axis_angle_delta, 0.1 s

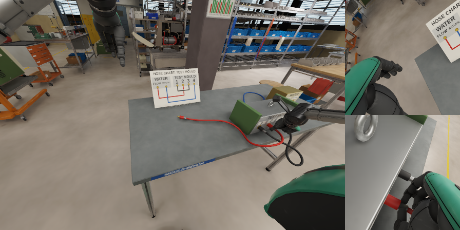R 357 -718 882, 27 1 -96, -1 -100 -1, 2, tips 17 35 106, 18 58 109, 7 45 63, -10 43 56, -22 41 51. L 613 -20 1209, 0 0 -100, -100 0 0, 96, tips 15 12 123, 21 -106 124, 4 -106 125, -13 -107 122, -28 -104 102. Base. Camera 137 -31 1313, 73 -29 -62, -34 -94 4

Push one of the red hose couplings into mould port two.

right position: 0.0 0.1 -0.1; rotation: 0.17 0.43 0.89 0.1; gripper: 0.5; thumb: 0.0 -0.2 0.0; index: 0.0 0.1 -0.1; middle: 0.0 -0.1 0.0; ring: 0.0 0.0 0.0; little: 0.0 0.0 0.0
left position: 0.0 0.0 0.0
